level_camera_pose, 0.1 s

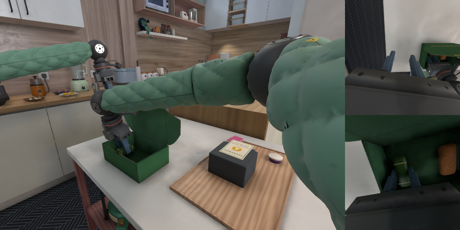R -195 327 569, 16 97 20, 77 0 -64, 30. L -295 151 758, 17 99 0, 61 -11 -78, 40. Base. Camera 364, 0 31 95, 100 1 0
R451582392516597520577500436030 L426538440517599500561489422040 B500500500

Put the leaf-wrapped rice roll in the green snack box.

R452585392516597520577500436028
